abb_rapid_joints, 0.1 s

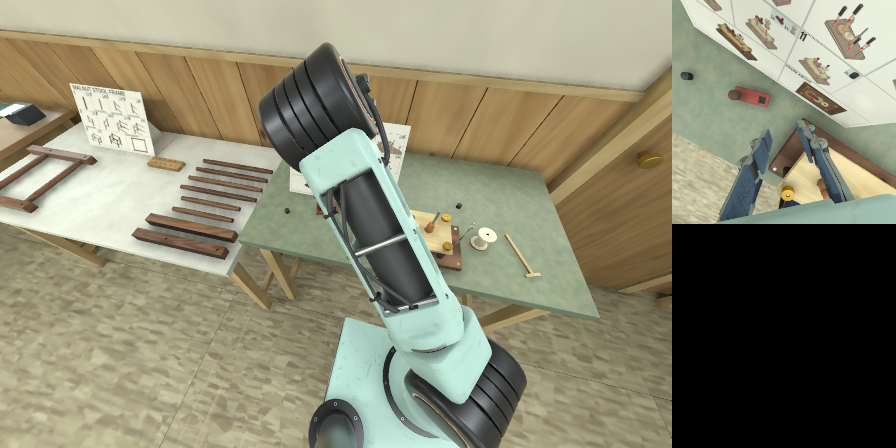R joints -60 48 -48 93 40 58 127, 507 243 126, 0 0 -100, 78 -63 0, 45. Torso joints 386. Base. Camera -11 155 691, 55 16 -82, 27 -96 0
MoveAbsJ [-59.6,47.6,-48.3,92.9,40.4,58.2,127.5], vmax, fine, tool0;
g_MoveTo 44.9;
Set_torso [386.3];
Set_base [0.0,0.0,0.0];

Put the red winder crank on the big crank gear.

MoveAbsJ [-57.4,48.8,-41.6,88.8,37.4,56.8,108.0], vmax, fine, tool0;
Set_base [0.1,-0.2,0.0];
